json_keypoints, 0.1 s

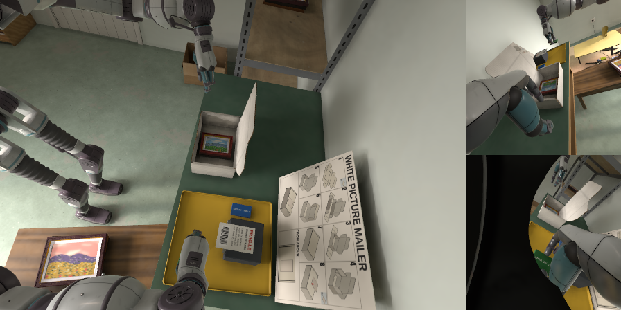R 741 -364 935, 0 1 -100, 6 100 1, 24, tips 24 27 134, 25 87 135, 9 56 79. L 646 255 1007, 4 -8 -100, -49 87 -9, 33, tips 22 -21 153, 22 -94 154, 8 -54 92. Base. Camera 776 -448 1692, 3 51 -86, 98 14 12
{"right": {"points": [741.7, -365.8, 1054.8, 739.9, -386.2, 934.6, 742.6, -342.7, 935.0], "thumb": [24.3, 27.3, 133.7], "index": [25.1, 86.9, 135.4], "middle": [8.9, 55.7, 79.0]}, "left": {"points": [641.0, 264.6, 1126.7, 633.2, 278.1, 1004.9, 659.0, 232.6, 1009.5], "thumb": [21.7, -21.5, 152.9], "index": [21.7, -94.5, 154.2], "middle": [8.4, -54.4, 92.4]}, "base": [0.0, 0.0, 0.000]}

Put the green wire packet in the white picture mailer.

{"right": {"points": [745.3, -320.8, 1070.8, 743.6, -333.3, 950.7, 745.3, -305.3, 951.0], "thumb": [25.1, 32.8, 132.0], "index": [26.2, 79.9, 133.4], "middle": [8.9, 54.9, 79.5]}, "left": {"points": [641.2, 264.9, 1126.2, 633.4, 278.3, 1004.4, 659.2, 232.9, 1009.0], "thumb": [20.8, -21.2, 152.9], "index": [21.6, -94.2, 154.2], "middle": [8.4, -54.4, 92.5]}, "base": [-0.1, 0.1, 0.000]}
